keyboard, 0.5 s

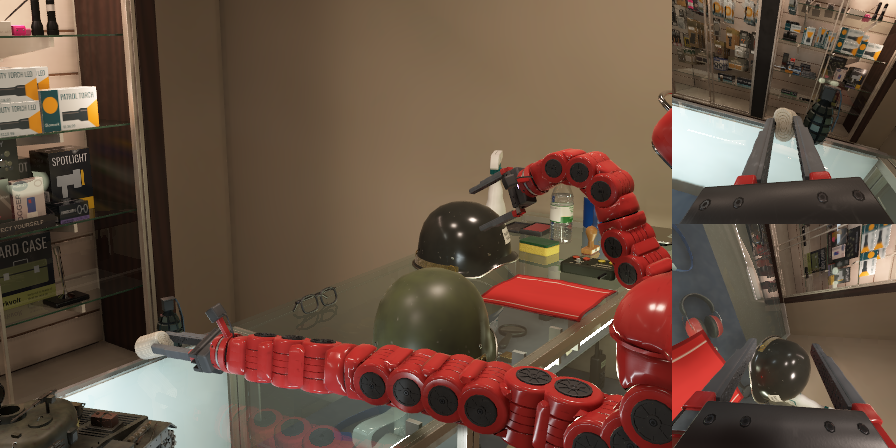R 320 398 1814, -62 51 60, -19 -84 51, 80. L -330 557 1428, -84 8 53, 49 -30 82, 27. Camera 1577, 0 23 97, 100 2 0

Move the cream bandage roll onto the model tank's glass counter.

L> d11 r3 w12 k1 e2 l2 x1
